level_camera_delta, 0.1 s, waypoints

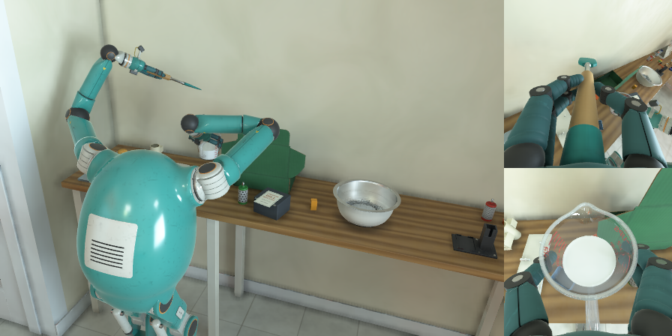R -166 774 1772, 22 65 73, 96 0 -28, 94, tips 0 -56 146, 12 57 147, -12 54 147. L -384 524 1926, 79 46 42, 55 -22 -81, 11, tips 0 14 145, 12 -14 146, -12 -13 146. Base. Camera 1027, 2 45 89, 100 -3 0

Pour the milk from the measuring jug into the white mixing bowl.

R499498499500501500485t500536496i500471499m500471498 L499499500500500500489t500469481i500530483m500523489 B499491500
